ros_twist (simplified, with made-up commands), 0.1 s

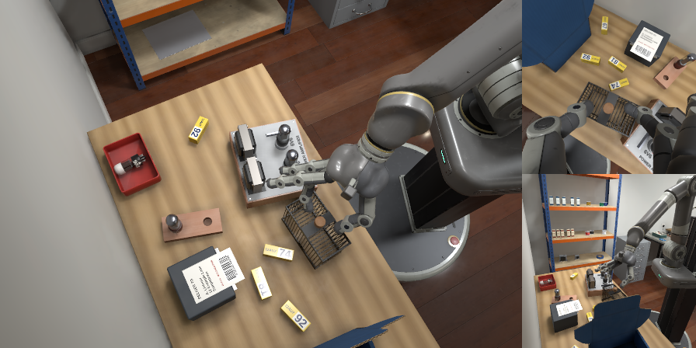R 473 223 173, 36 37 -86, 77 -64 4, 52, tips 0 -39 176, 30 125 156, 0 37 178, -30 124 158. Base. Camera 660 440 943, -7 -38 -92, -100 8 4

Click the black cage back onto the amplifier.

twist: {linear: {x: 0.000, y: 0.001, z: -0.071}, angular: {x: 0.00, y: 0.00, z: 0.00}}
gripper: {position: 0.046}
thumb: {thumb_x: 0.000, thumb_y: 0.049, thumb_z: -0.004}
index: {index_x: 0.000, index_y: 0.000, index_z: 0.000}
middle: {middle_x: 0.000, middle_y: -0.045, middle_z: 0.000}
ring: {ring_x: 0.000, ring_y: 0.000, ring_z: 0.000}
cmd_vel: {linear: {x: 0.000, y: 0.000}, angular: {z: 0.00}}
